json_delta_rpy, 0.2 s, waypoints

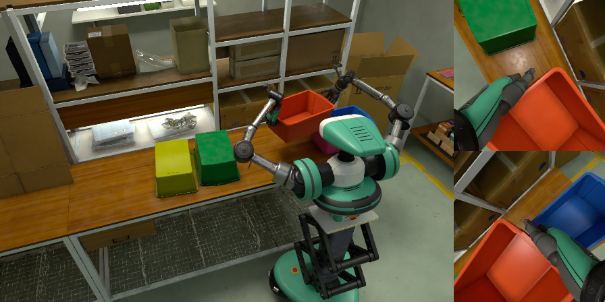R 560 -141 336, 11 83 -55, 45 -54 -72, 0, tips 64 96 80, 23 80 105, 4 85 110, -13 79 106, -32 68 91. L 513 130 330, 35 -73 -59, -13 -66 74, 0, tips 64 -95 80, 23 -81 105, 4 -85 111, -13 -78 105, -31 -69 91. Base. Camera -886 834 1401, 73 -21 -65, -30 -95 -3

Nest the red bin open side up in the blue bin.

{"right": {"position": {"x": -4.9, "y": -54.8, "z": 0.7}, "rotation": {"roll": 0.6, "pitch": 0.4, "yaw": -1.0}, "thumb": {"thumb_x": 0.0, "thumb_y": 0.0, "thumb_z": -0.1}, "index": {"index_x": 0.9, "index_y": -1.4, "index_z": -0.1}, "middle": {"middle_x": 0.2, "middle_y": -4.1, "middle_z": 1.0}, "ring": {"ring_x": 0.0, "ring_y": -0.3, "ring_z": 0.7}, "little": {"little_x": -0.1, "little_y": 0.1, "little_z": 0.0}}, "left": {"position": {"x": 5.5, "y": -62.9, "z": 0.8}, "rotation": {"roll": -0.6, "pitch": -0.4, "yaw": -2.0}, "thumb": {"thumb_x": 0.0, "thumb_y": 0.0, "thumb_z": 0.1}, "index": {"index_x": 1.0, "index_y": 1.0, "index_z": -0.1}, "middle": {"middle_x": 1.0, "middle_y": 5.1, "middle_z": 0.9}, "ring": {"ring_x": 0.0, "ring_y": 1.6, "ring_z": -0.3}}, "base": {"forward": -0.1, "left": 0.1, "turn_left": 0.0}}
